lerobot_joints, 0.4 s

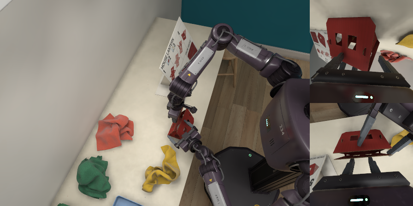R joints 106 32 -112 95 -75 12 170, 507 -151 114, 0 0 -100, 31 95 0, 42. L joints 60 38 -100 110 8 -27 78, 494 -90 86, 59 -71 -39, 69 69 -22, 108. Torso joints 719. Base. Camera 505 362 1130, 10 -50 -86, -99 -9 -7
{"right_j1.pos": 105.7, "right_j2.pos": 32.3, "right_j3.pos": -111.9, "right_j4.pos": 94.7, "right_j5.pos": -75.4, "right_j6.pos": 12.0, "right_j7.pos": 169.7, "right_grip.pos": 38, "left_j1.pos": 59.8, "left_j2.pos": 37.7, "left_j3.pos": -99.5, "left_j4.pos": 110.4, "left_j5.pos": 8.3, "left_j6.pos": -27.2, "left_j7.pos": 78.2, "left_grip.pos": 99, "t1.pos": 718.8, "forward.pos": 0.0, "left.pos": 0.0, "turn_left.pos": 0.0}

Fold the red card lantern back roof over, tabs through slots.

{"right_j1.pos": 105.1, "right_j2.pos": 33.1, "right_j3.pos": -111.3, "right_j4.pos": 97.8, "right_j5.pos": -75.4, "right_j6.pos": 10.8, "right_j7.pos": 172.0, "right_grip.pos": 38, "left_j1.pos": 59.8, "left_j2.pos": 37.7, "left_j3.pos": -99.5, "left_j4.pos": 110.4, "left_j5.pos": 8.3, "left_j6.pos": -27.3, "left_j7.pos": 78.2, "left_grip.pos": 98, "t1.pos": 718.8, "forward.pos": 0.1, "left.pos": 0.1, "turn_left.pos": 0.0}
